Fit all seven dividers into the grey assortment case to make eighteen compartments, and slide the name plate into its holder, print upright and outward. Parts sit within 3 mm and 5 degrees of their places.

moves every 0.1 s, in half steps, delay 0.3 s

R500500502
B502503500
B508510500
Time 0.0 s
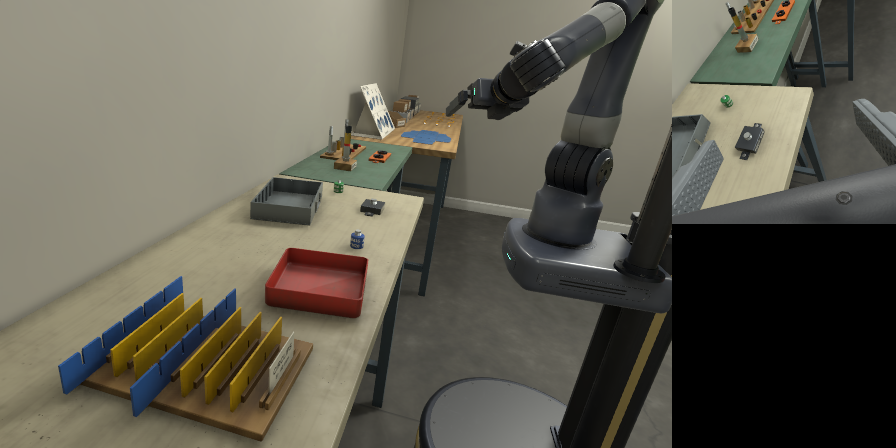C522 R578528502487548587599500515110e646460495

B515520500
B523530500
B529538500
B533544501
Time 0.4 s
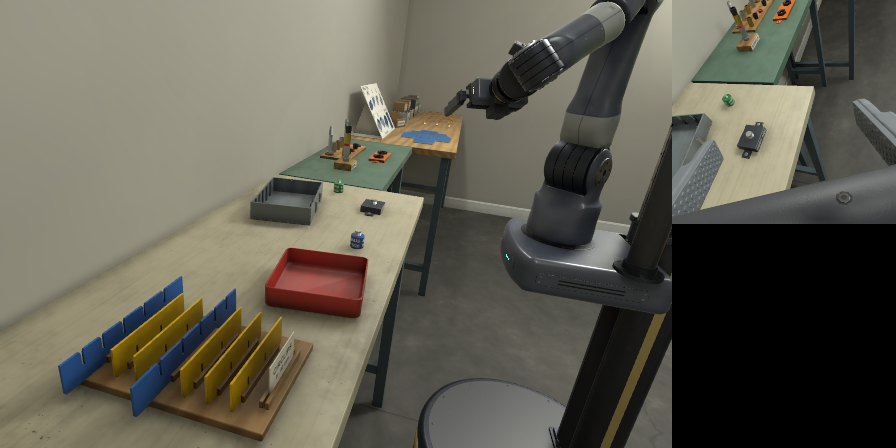C522 R574528499487548587599501515110e642460492

B536549501
B538551501
B538550500
B537548500
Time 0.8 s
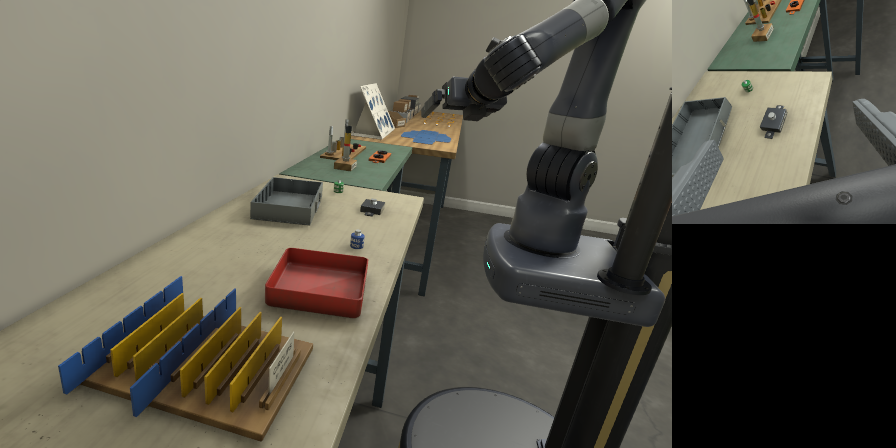C522 R556528484487548587599501515110e624460477

B534545500
B529539501
B522530500
B516521500
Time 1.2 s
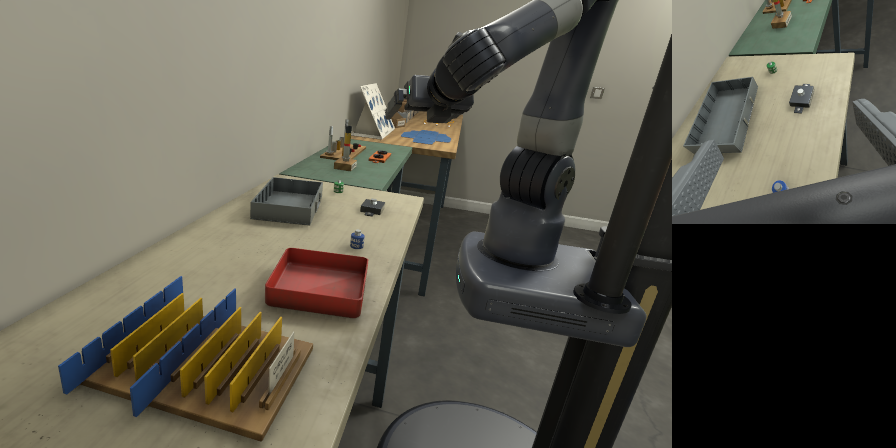C522 R533529465487548587599500515110e603460460

B509511500
hold
hold
hold
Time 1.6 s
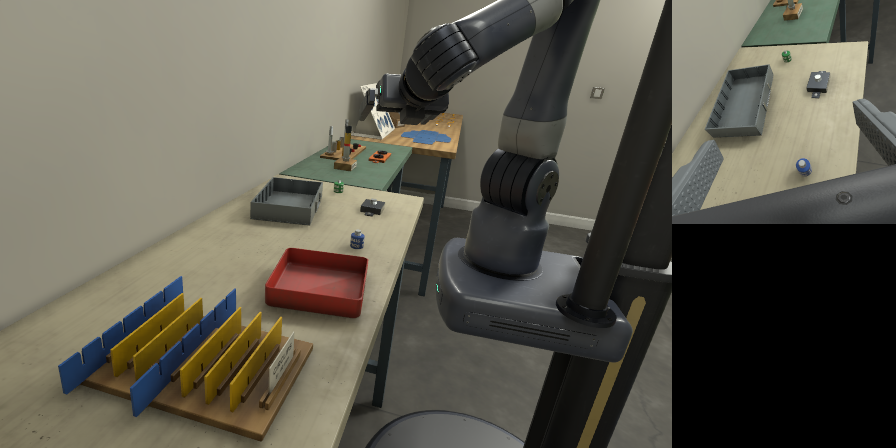C522 R525529459487548587599500515110e594460453

hold
hold
hold
R478510480504488497460
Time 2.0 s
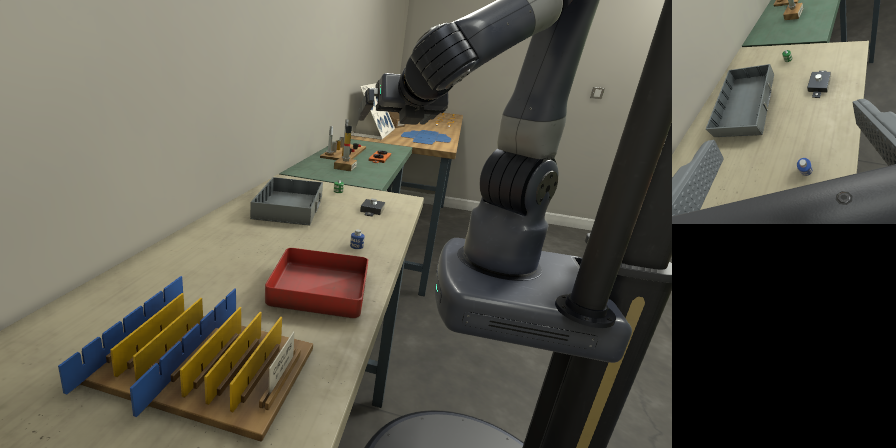C522 R526528459486548587599500515110e594460453

R454522458505472495460
R437530442503450495460
R434530441502434498460
R436530438500428500460
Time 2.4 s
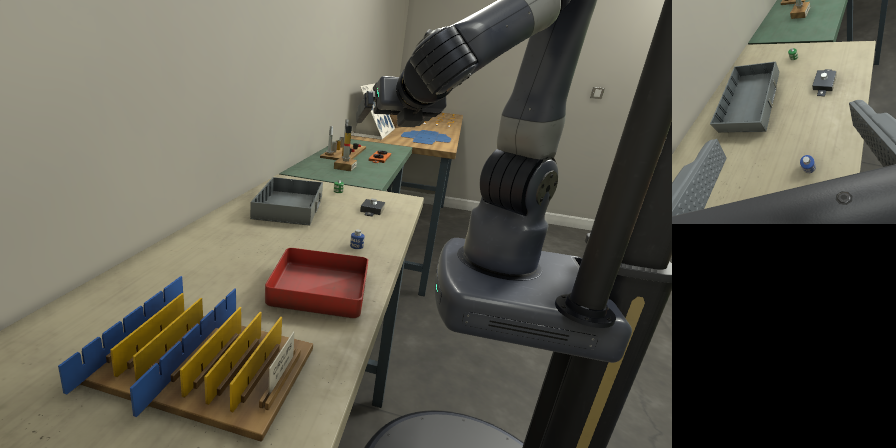C522 R519532453475546585596497529091e590459450

R436530436498426500460
R433530431498426498460
R432532425499426496460
R428538417501424494464
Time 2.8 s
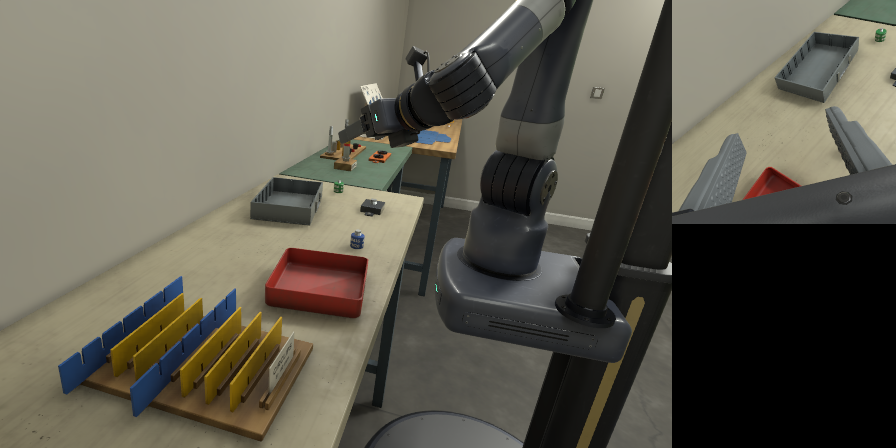C522 R505538439436546561568497573055e590459451

R429542411501424492500
R428546407502424487500
R430544405503426483500
R430546407502428479500
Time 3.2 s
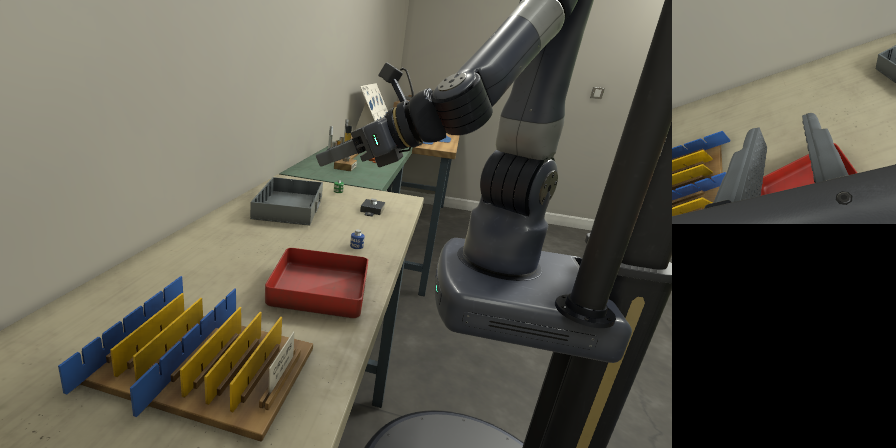C522 R490547420416550520519494598019e588459449

R435546410502428479500
R440544415503428481500
R443540419503428485500
R445536423500430490500
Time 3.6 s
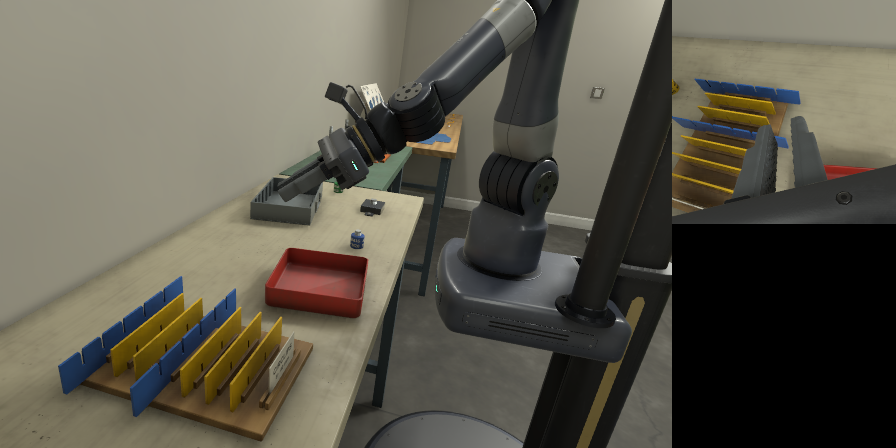C522 R477556402423561482472492596015e575460442

R448534426499430492500
R451534430497430494500
R454540435499432496500
R457550441499442496500
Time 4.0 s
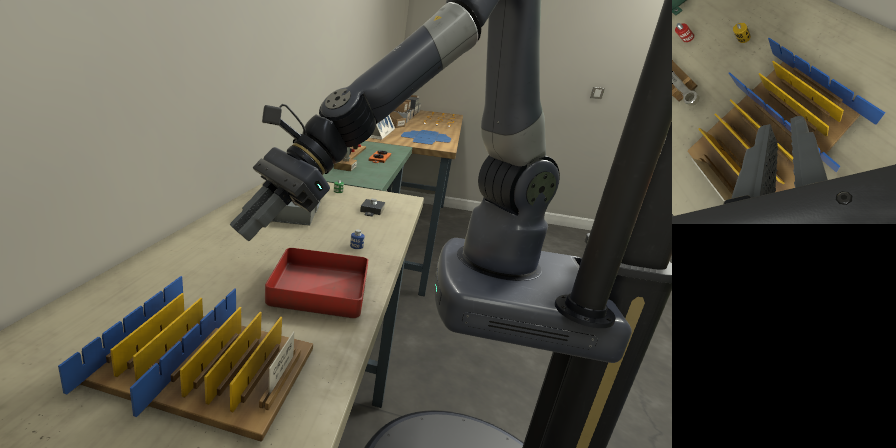C522 R465565385447567449428496569015e554466436

R462558450501456496500
R476554468502474498500
R489542484500490498500
R497520496
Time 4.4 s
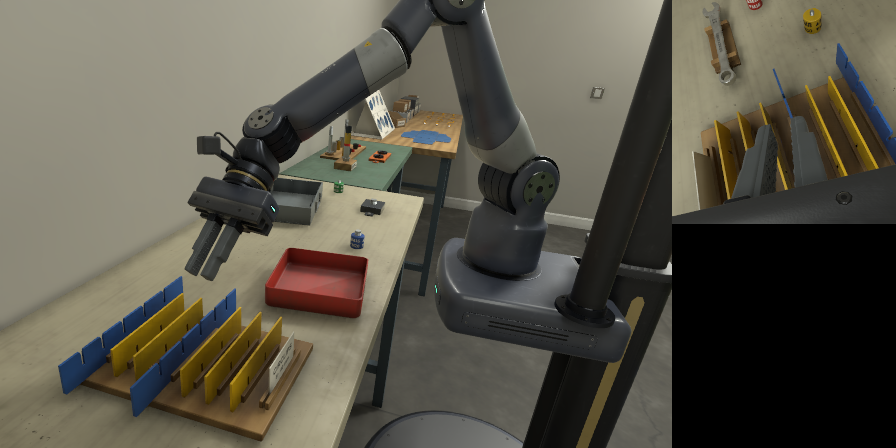C522 R456577371476569432405499533015e532480431

R500504500500500500500
hold
R502498502
hold
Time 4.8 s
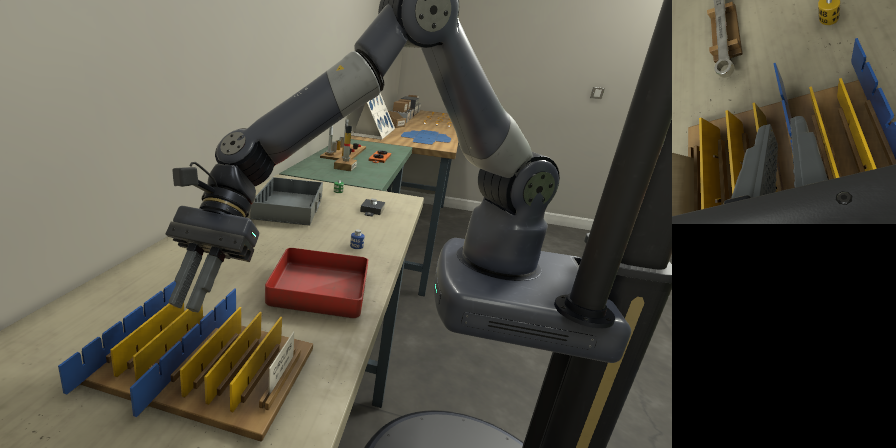C522 R454583369480570431404500528015e527485430

hold
R503496504
R505496503
R505496503
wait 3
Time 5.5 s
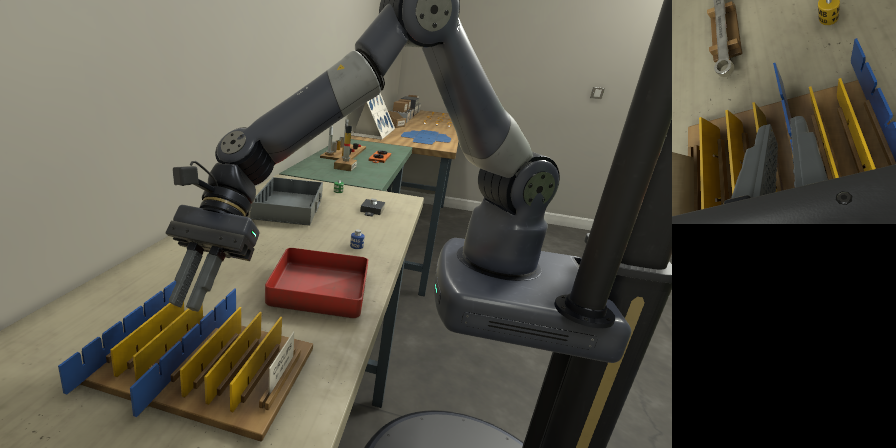C522 R455582369480570431404500528015e527484430

R503524504498500498500
R503548504
R501550504
R500538502
R502534502
